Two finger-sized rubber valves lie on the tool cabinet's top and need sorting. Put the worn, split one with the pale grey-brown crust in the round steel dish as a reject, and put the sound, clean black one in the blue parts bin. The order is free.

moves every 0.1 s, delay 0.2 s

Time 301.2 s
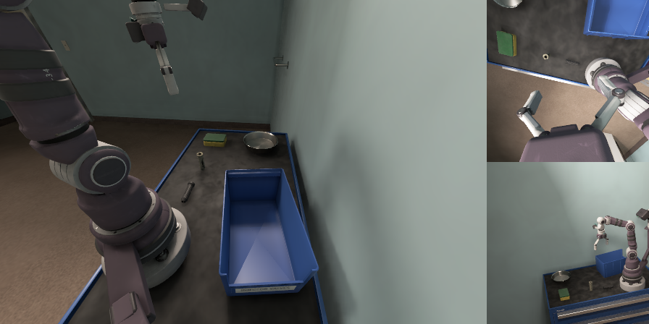C538 R462522339508600503539499408092e446488294

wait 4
Re495500499
hold
hold
R496510499495506503500
R492521497490512506500
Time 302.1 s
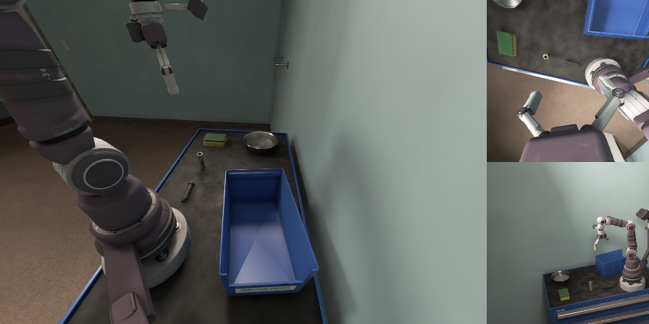C538 R462522339508600503539499408092e445488294

R488533494485520508500
R485539493485523508500
R486537492488522504500
R489531493493517498500
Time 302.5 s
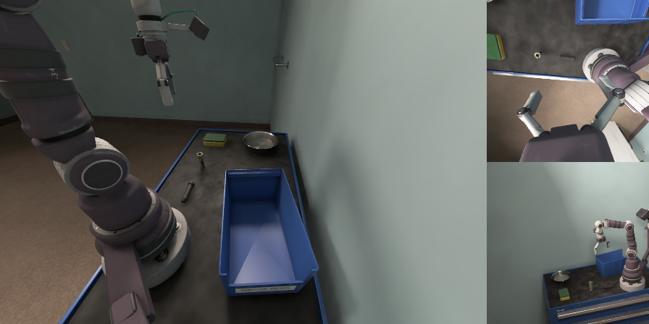C538 R459529338501600490525491404092e446489296

R493525493496514494500
R495523493497511491500
R496526493499509484500
R497531493502507475500
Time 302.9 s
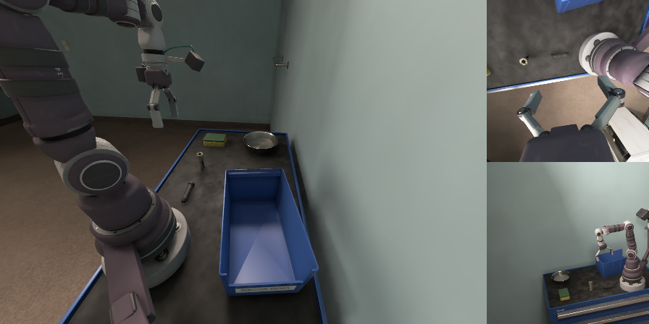C538 R455539336498598482507483402092e446489298

R500534494504503467500e503502511
R503534496505498463500e510505528
R505534498506494462500e512512546
R503539501506491464500e502521560
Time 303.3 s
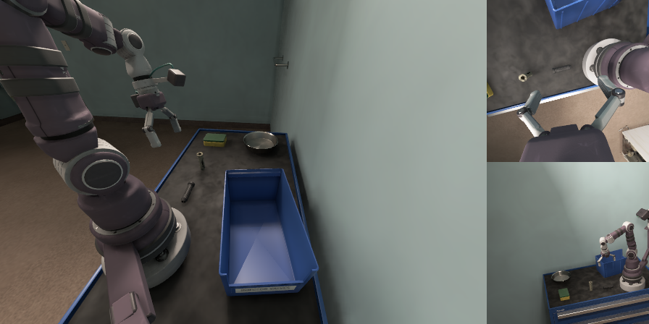C538 R454550333524595482493484402092e445489298

R499547504507492470500e484531564
R493553504506496479500e471537557
R488554502506501489500e469538544
R486547500505504497500
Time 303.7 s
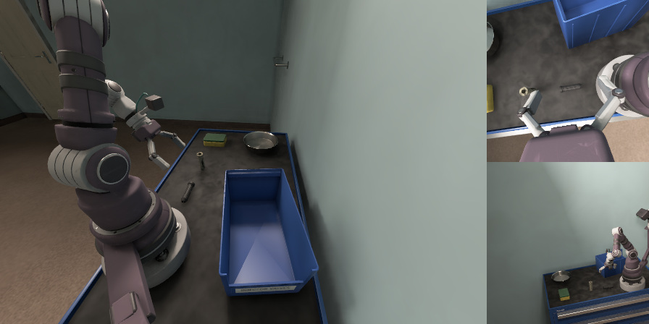C538 R455565334561579492496493400092e447495316

R486538499504505501500
R489526499
R493516499502502502500
hold
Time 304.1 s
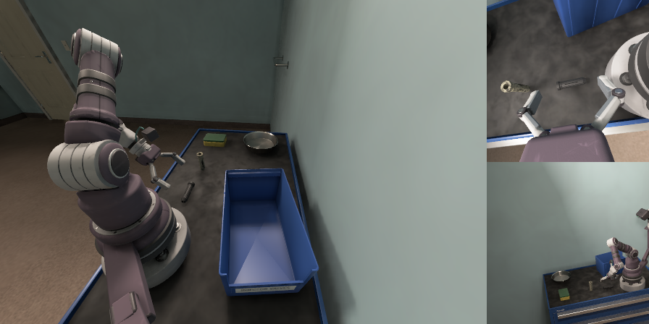C538 R450580334565576494492499400092e438507329

hold
hold
R500502500
R503510499499501500500
R507520499
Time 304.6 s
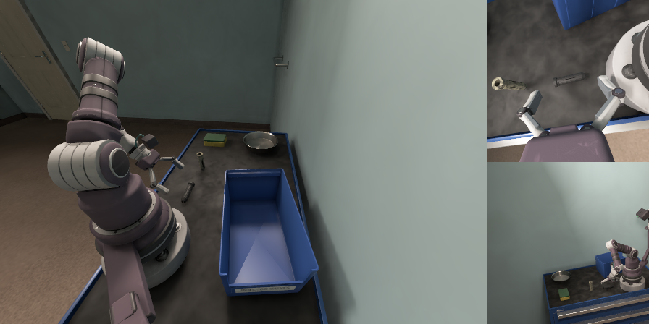C538 R449583334564577494490500400092e436510331

R511527499
R512529499500501500460
R510525499500501500460
R508519499500500500460
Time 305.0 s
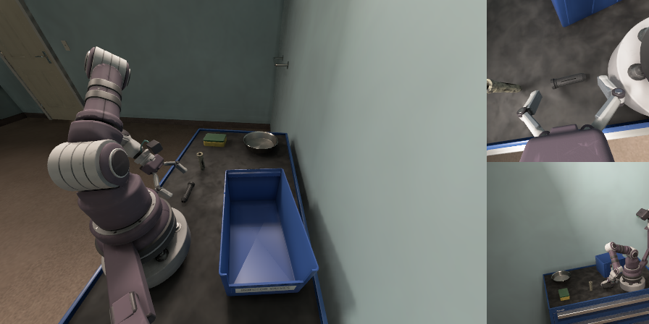C538 R451589333564576493490499401092e436514334

R505512499
R502506499500500500460
R500502500500500500460
R500500500500500500460
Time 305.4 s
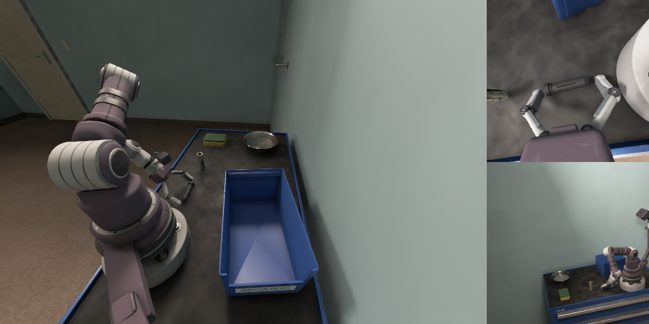C538 R454595333564576492489499401086e437520337

R500500500500500500490
R500500500500500500490
R500500500501500500490
R500500500501500500490
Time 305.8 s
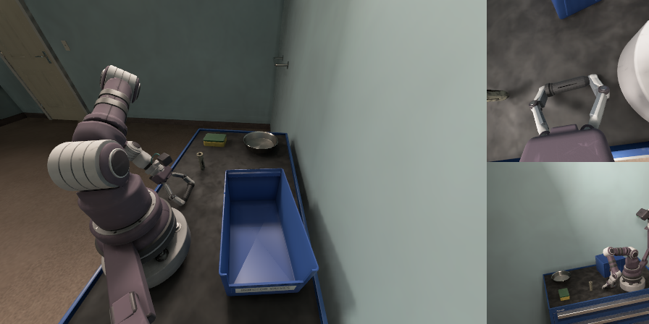C538 R454596333564576492489499401069e437520337

R501500500500500500490
hold
hold
hold
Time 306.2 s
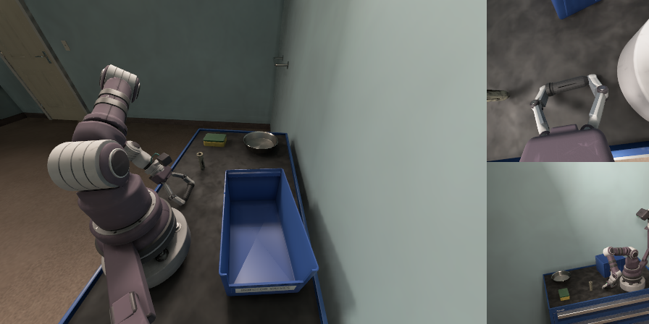C538 R454596333564576493489500401067e437520337

hold
R501488500
R504474500500501500500
R514459499500505499500
R526450497500509497500
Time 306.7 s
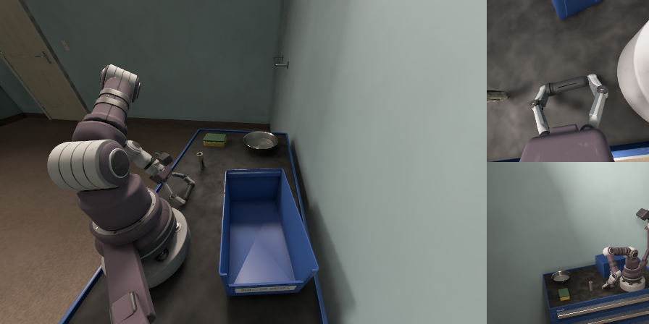C538 R454596333564576492489499401067e437519336

R538444493500514496500
R547441489501518495500
R553442484502521495500
R558447478503524496500
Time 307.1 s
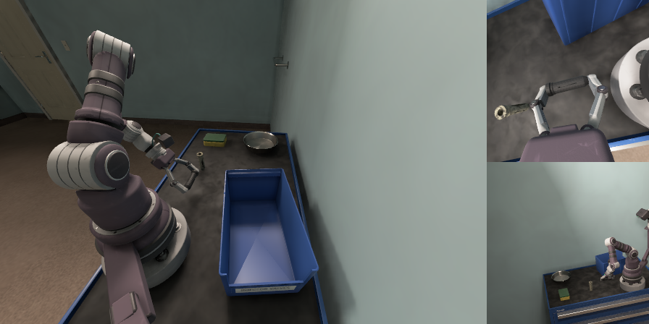C538 R461580333564576487481500402067e444505329

R562459469503525498500
R563472462501525500500
R558487459500522502500
R550500461498519503500
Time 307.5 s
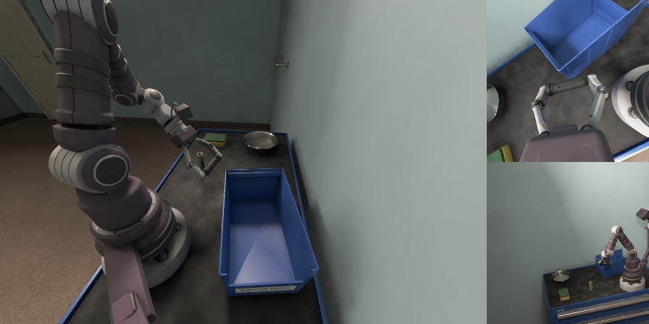C538 R480562326561574473456504410067e451493313

R538508468498514503500
R528511475498510503500
R517509484
R510506491500503501500
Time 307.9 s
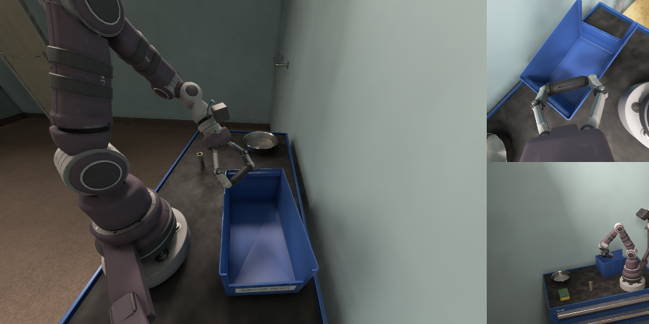C538 R498560314551576459436501423067e457493309

R504503496500501501500
hold
hold
hold
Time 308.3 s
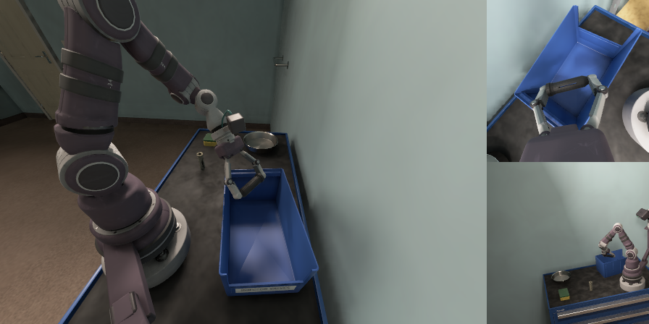C538 R502563310547576456433499426067e460494309

R506509494500503500500
R512519488499507501500
R517532481499511502500
R517541477500513503500e536524508
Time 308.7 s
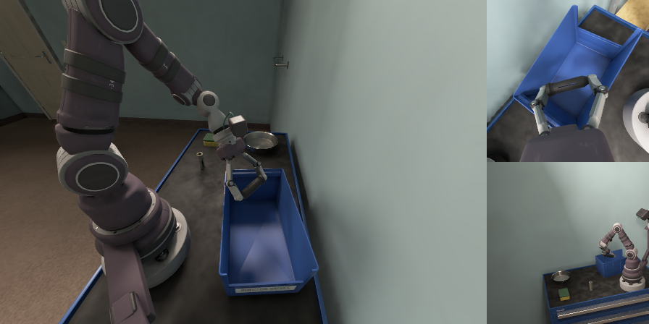C538 R503564308546577455431499427067e461494309

R514548476502513504500
R509552478504512504500
R504548483504508502500
R501541488503504501500
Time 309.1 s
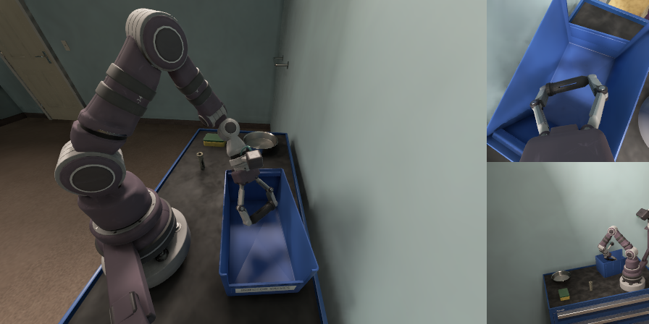C538 R509578301536578449421496438067e472501313

R500531492
R501521495
R501512497501500500500
hold
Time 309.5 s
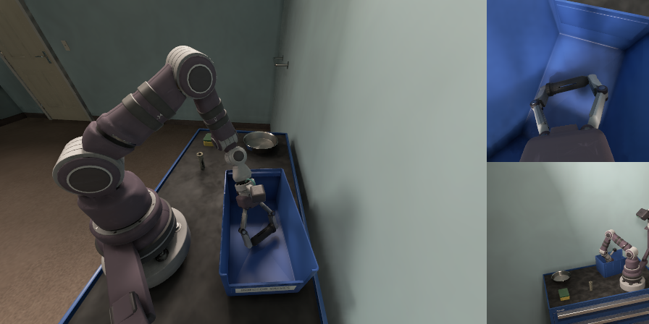C538 R510592297532580449418496442067e480511314

hold
hold
R500500500500500500516
hold
hold
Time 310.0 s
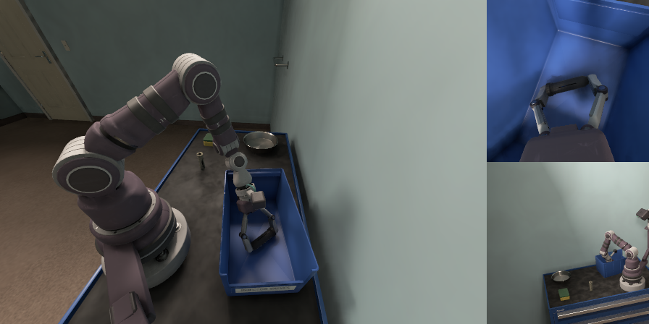C538 R510594296532581450418497442067e482513314

hold
hold
hold
hold
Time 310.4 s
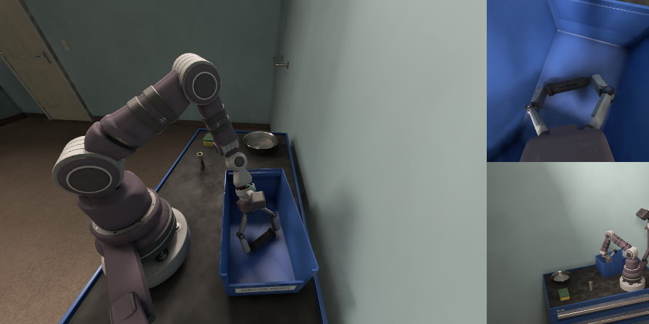C538 R510594296532581450418497442081e482513314

hold
R500492502
R499483504500499500500
R500470509502495500500
R501461514504491499500
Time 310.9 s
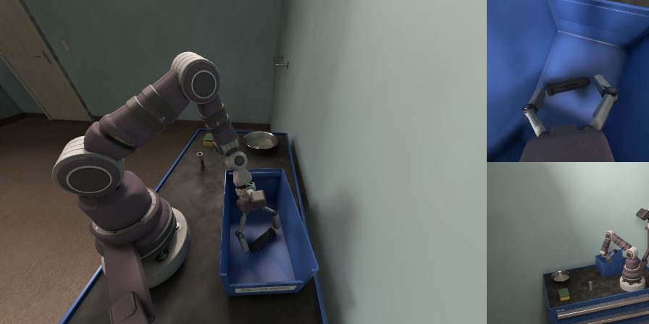C538 R510593297532581450418497442083e481512314

R500453520506486497500
R499448525509482494500
R497446532514481489500
R495446539521482486493
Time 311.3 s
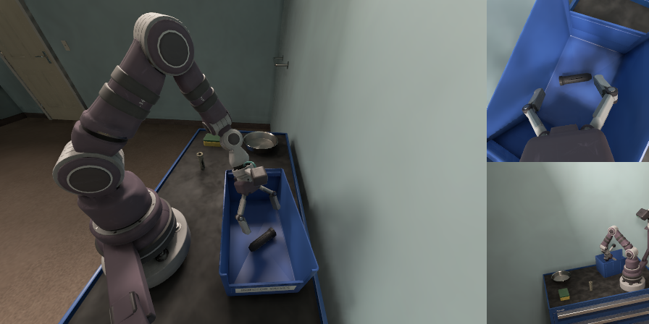C538 R510579302539582458425501433083e474502311

R491451547529484485500
R488456554535486487482
R482467560540489494500
R477477562543491502481
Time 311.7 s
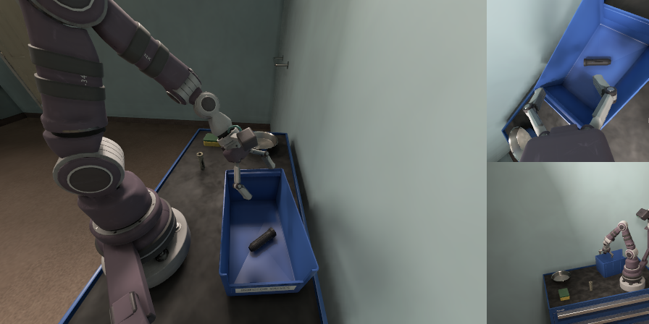C538 R508562315557581489442530424079e457491301

R470492561542494514500
R464504557540496524500
R458517550535498534500
R453526543529500541500
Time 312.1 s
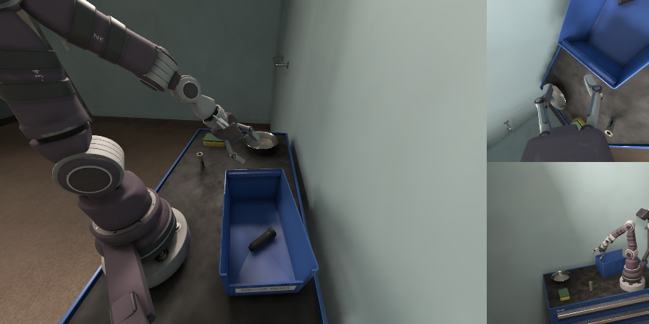C538 R500555335553579533446560441056e447489295

R448532534522502546500
R446534526516504548500
R447532517511505545500
R452528510507505539500
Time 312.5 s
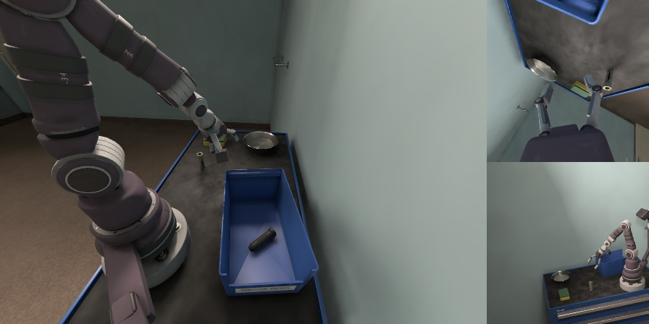C538 R484564349516580558421545459056e454490298

R461522505503505531500
R470516502501504523500
R480510501500503515500
R488505500500502509500
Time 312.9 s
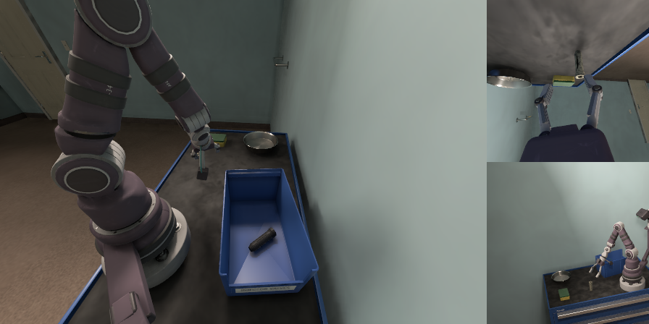C538 R470572352488576564407514466056e466495304

hold
hold
hold
R500501500
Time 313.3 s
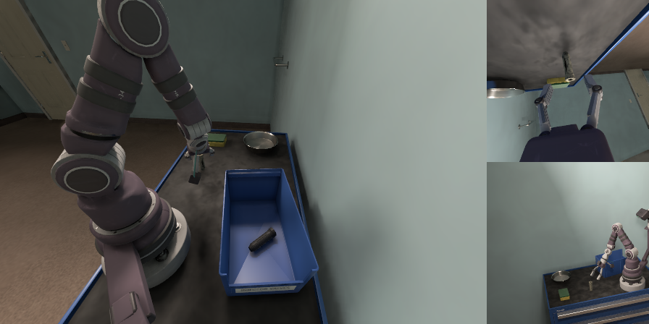C538 R464575353479574564405500469056e470497306

hold
hold
hold
R498508508
R496517516
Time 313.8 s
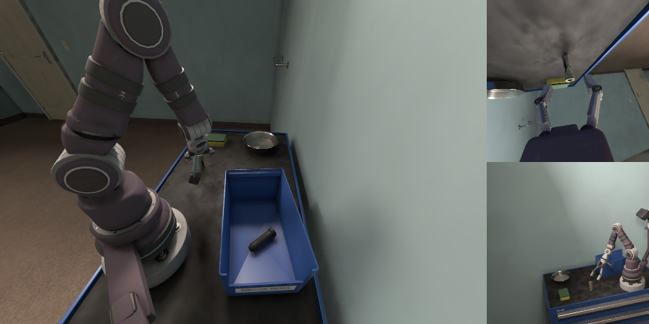C538 R464575353479574564405500469056e470497306

R494524522
R493525522500499500460
R494521519500500500460
R495517514500500500460
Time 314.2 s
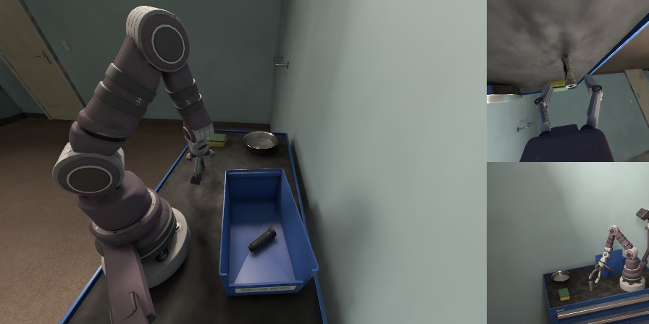C538 R463581358479574564405500469056e473501310

R497510509500500500460
R499505504500500500460
R500501501500500500464
hold
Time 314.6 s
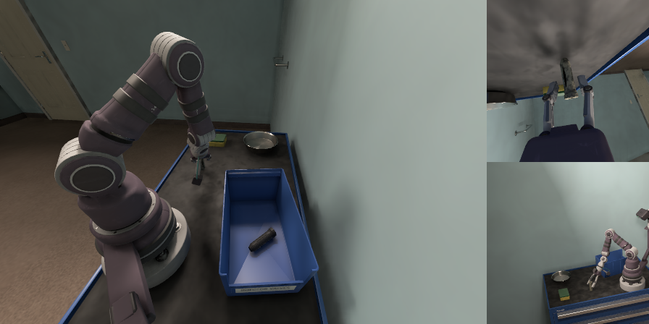C538 R461586362478574564405500468031e476507316

hold
hold
hold
R501489501501499499500
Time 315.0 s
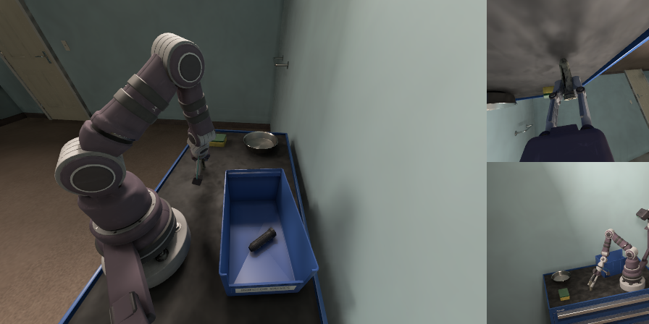C538 R461586362479574564405500468017e476507316

R504478503502498496500
R515471512504491486500
R526471521507484474500
R538477530509477463500
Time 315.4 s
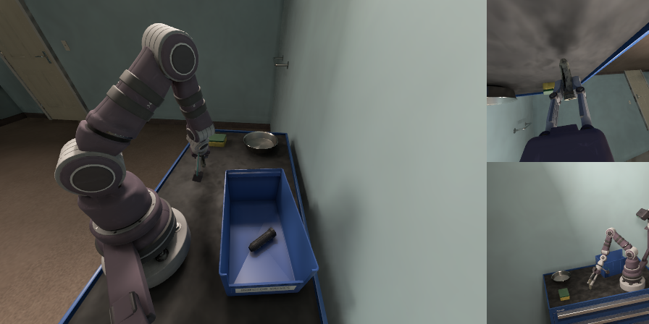C538 R462582363480573565406503467016e474505315

R544483534509473457500
R547489536506471453500
R548493536504470451500
R547497535501470450500
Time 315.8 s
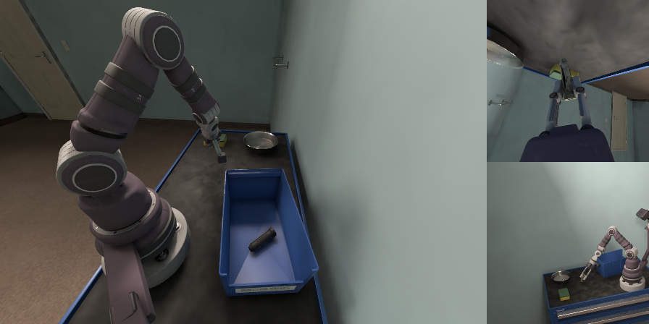C538 R475574373492573568427542446016e470501314

R547500533498470450500
R546503531495471450500
R545506530492471450500
R543510528489472450500
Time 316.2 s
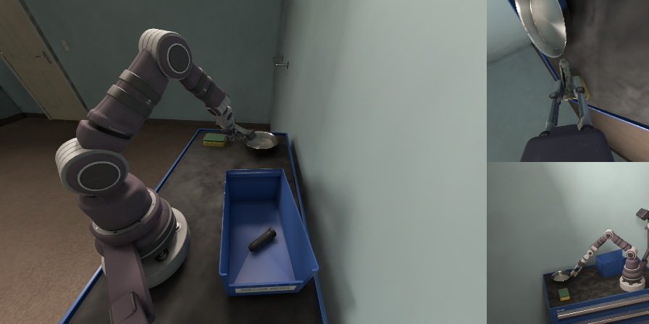C538 R490573385510572569483569430016e470506320

R540514525486473452500
R534516521486476456500
R527516516486479462500
R519515512488483470500
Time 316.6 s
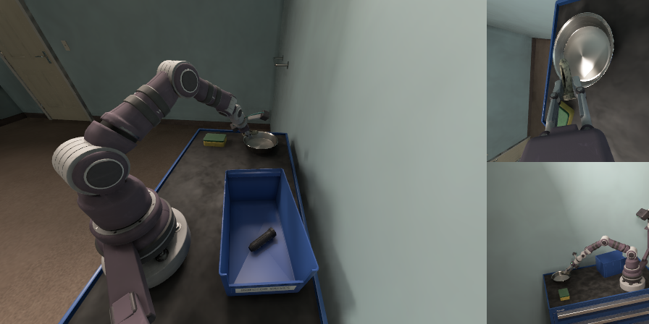C538 R505577394528570566543552426016e470516329

R514513507490488478500
R508510504494492486500
R504506502496496492500
R502503501
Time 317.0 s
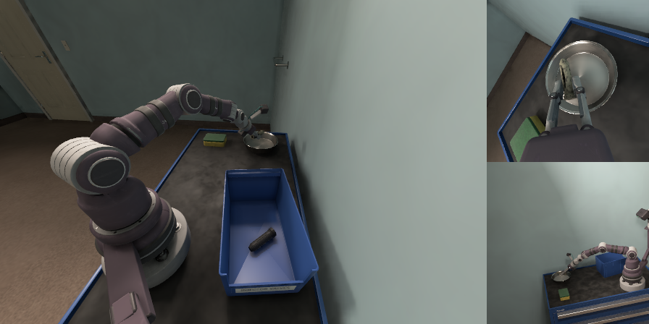C538 R511581398539567563570523432016e468526334

hold
hold
hold
R503506500497497495500
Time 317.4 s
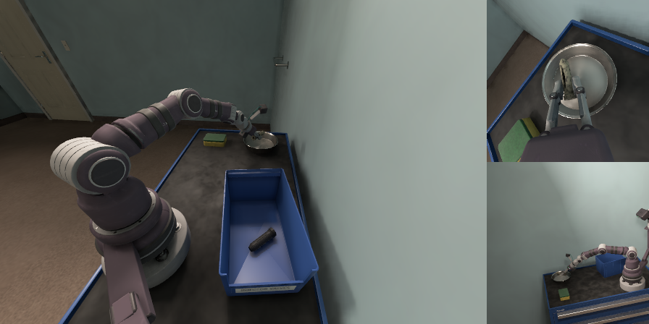C538 R512582398541567562572518433016e468529334

R506512500494494490500
R508518501493493488500
R507521501494494489500
R505519501496496492500
R502516500498498496500
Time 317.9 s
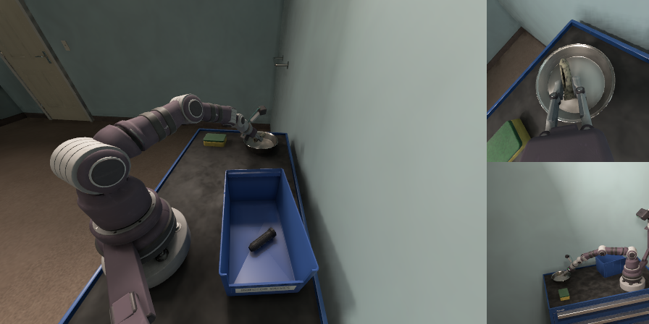C538 R514585399543566561577509436016e468533335

hold
hold
hold
hold
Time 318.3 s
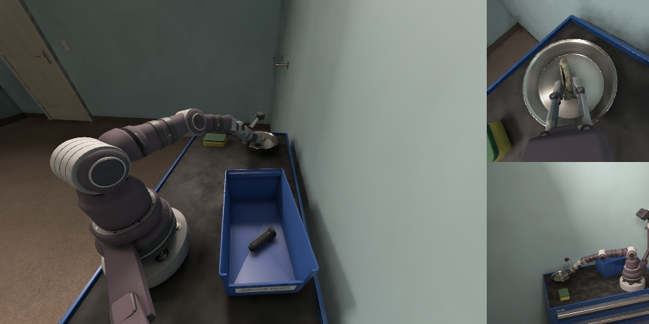C538 R515591399546565560579501439016e468540335

R500500500500500500519
hold
hold
hold
hold
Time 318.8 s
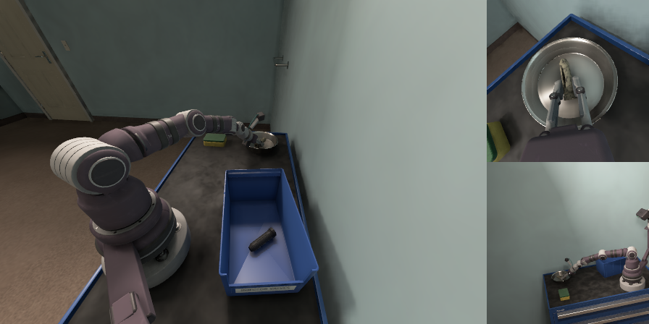C538 R515591399546565560579501439017e468540335

hold
hold
hold
R498492499
R497481497e490476505
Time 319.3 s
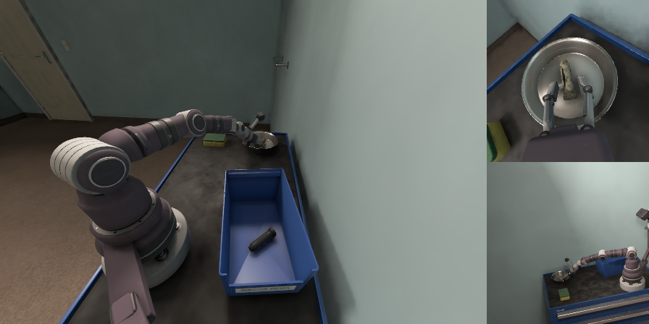C538 R515591399546565560579501439035e468540335

R495462494499500501500
R495448492
R495446492499501501500
R496454494
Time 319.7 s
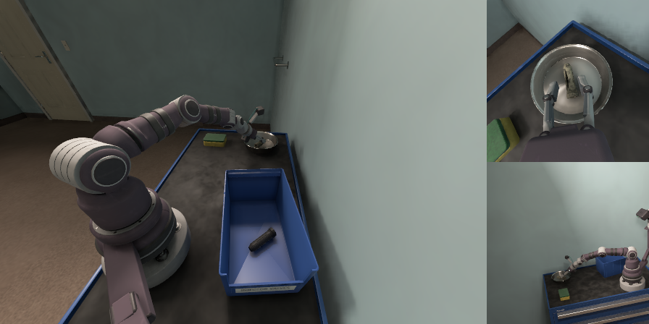C538 R514586398545566560579501439035e466533336

R498471496
hold
R500496500499500500500
R500499500
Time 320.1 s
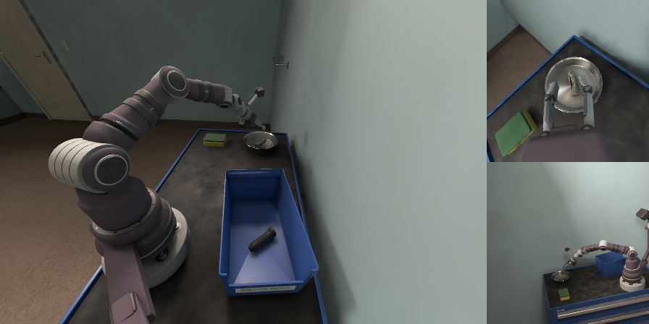C538 R512570396545566559579501438035e462520334

hold
hold
hold
hold
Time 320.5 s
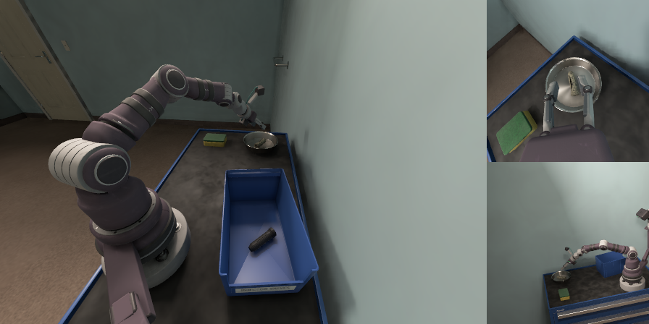C538 R512569396545567559579501438035e462519334

hold
hold
hold
hold
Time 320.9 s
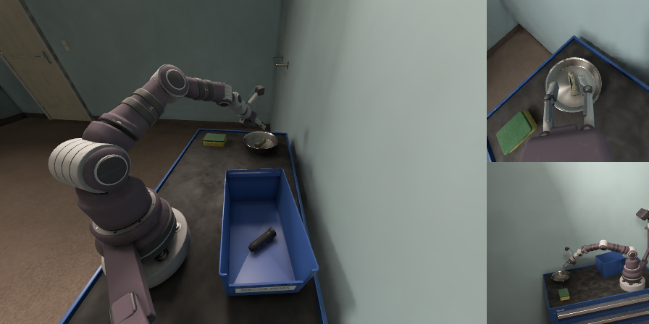C538 R512569396545567559579501438035e462519334

hold
hold
hold
hold
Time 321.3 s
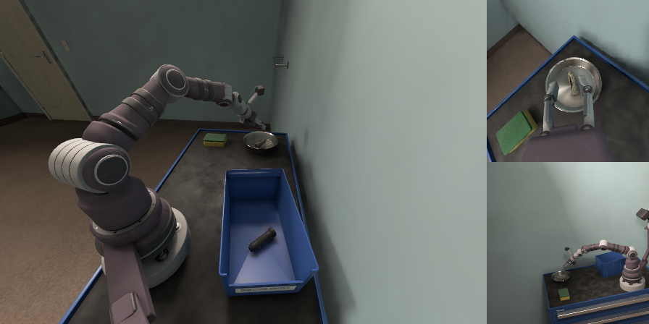C538 R512569396545567559579501438035e462519334

done
